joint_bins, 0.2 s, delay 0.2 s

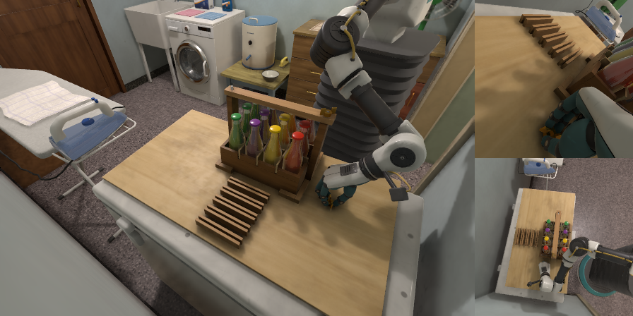R joints -28 68 84 51 -92 151, 153 -669 879, 1 0 -100, -88 -47 0, 10, tips 16 33 124, 21 58 126, 4 59 126, -12 53 122, -28 55 109. Torso joints 448. Base. Camera 230 -1113 1425, -50 51 -70, 73 68 -3

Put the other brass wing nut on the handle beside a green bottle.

166 109 108 102 99 100 0 128 128 128 128 128 128 128 128 128 128 128 128 128 128 128 128 128 128 128
